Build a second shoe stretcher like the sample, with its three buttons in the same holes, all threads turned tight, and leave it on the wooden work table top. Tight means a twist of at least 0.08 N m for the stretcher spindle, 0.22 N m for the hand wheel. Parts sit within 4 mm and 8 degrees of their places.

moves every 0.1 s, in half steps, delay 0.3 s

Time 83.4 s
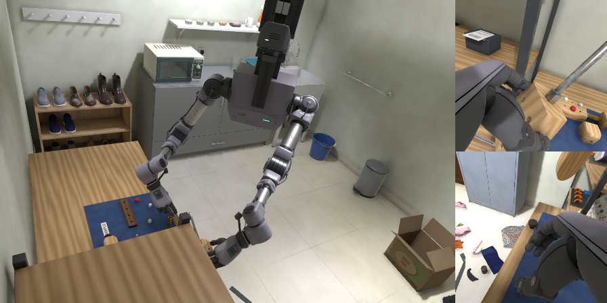C532 R482767524536591522551500414041t515519624i523575625m505576625r489540566l473538559e473719610 L522735442433567532544501590073t514495624i525408628m505407626r485409621l469439609e588688525

R495534503500502500500t500503500i500496500m500496500
R491564506500506500500i500498500m500498500
R495576505t500509499i500496499m500496499r500500498l500500499
R498572500t500501500i500499500m500498500r500499500l500500501
R500540498t500503500i500498500m500497500r500500499l500499500
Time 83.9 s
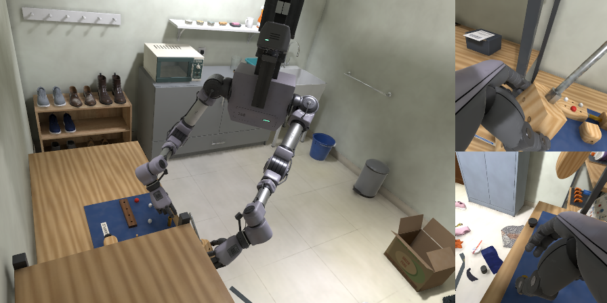C532 R481772524537590522550500413038t515520624i523573625m505574625r489540566l473538559e475719610 L522735442433567532544501590073t514495624i525408628m505407626r485409621l469439609e588688525

R500512500t500506499i500495500m500495499r500501498l500500498
R498502500t500499500i500500501m500501500r500501501l500499500
Ri500502500m500502500l500500501
R500498498t500498501i500499500m500500501
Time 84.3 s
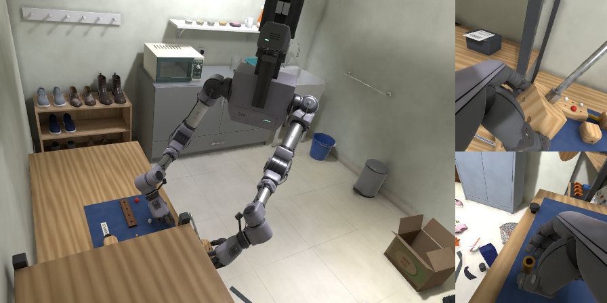C532 R480784525537590521549500413031t515524624i523571625m505571625r489540565l473538559e478721607 L522735442433567532544501590073t514495624i525408628m505407626r485409621l469439609e588688525

Rt500503501i499494500m500496501
Ri500495500m500495500
Rt500505500i500495500m500494500
Rt500505500i499494500m500494500
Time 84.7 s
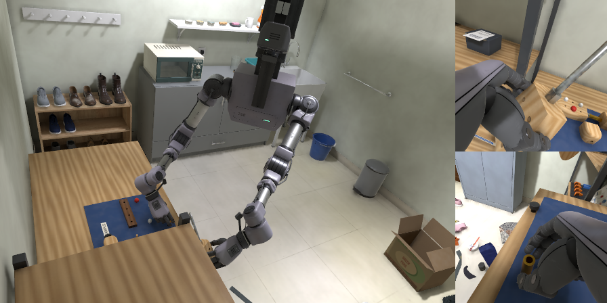C532 R480784525537591521549500413030t515524624i522569625m505570625r489541566l473537560e478721607 L522735442433567532544501590073t514495624i525408628m505407626r485409621l469439609e588688525

Rt500505500m500495500
Rt500504500i499494500m500494500
Rt500505500i499494500m500494500
Rt500500499i500499500m500494500
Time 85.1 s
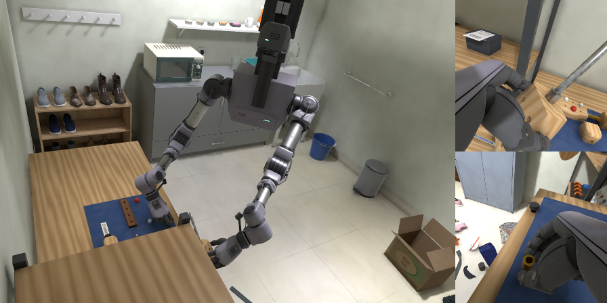C532 R480784525537591521549500413017t515530625i522562626m505563626r489541566l473537560e478721607 L522735442433567532544501590073t514495624i525408628m505407626r485409621l469439609e588688525

Rt500505499i500497499m500498499
Rt501512496i500494497m500497497r500500498l500500498
Rt502518494i499492497m500495496r500500497
Rt501514496i499494498m500495498l500500497
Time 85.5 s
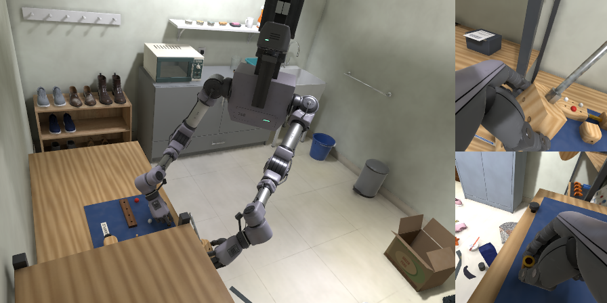C532 R480784525537591521549500413013t515530625i521559626m505558626r489541566l473537560e478721607 L522735442433567532544501590073t514495624i525408628m505407626r485409621l469439609e588688525

Ri499493498m500495498r500500497
R500494498m500494498r500500497l500500498
R500462498t502513496i499491497l500500498
R501424494498500498500r500500497l500500498
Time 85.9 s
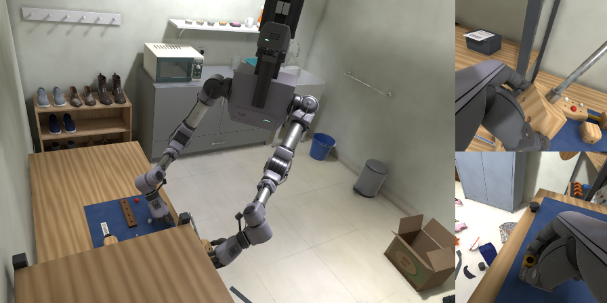C532 R480784525537591521549500413010t515533624i521559626m505559625r489541564l473537557e478721607 L522735442433567532544501590073t514495624i525408628m505407626r485409621l469439609e588688525

R503400473497504495500t502514496m500493497l500500498
R508394447496506491500t502516495i499491497r500501497l500501498
R513392430496508489500t502517494i499490496m500492496r500501497l500501498
R513396424495510487500l500501498
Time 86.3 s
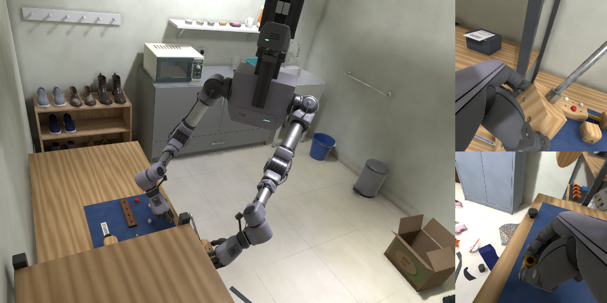C532 R481773524537591520548499413010t515533624i521559626m505558625r489541560l473537555e474719609 L522735442433567533544501590073t514495624i525408628m505407626r485409621l469439609e588688524

R512400426495510487500r500501498
R513400424495510487500l500501499
R513400424495510487500
R514402426495508487500
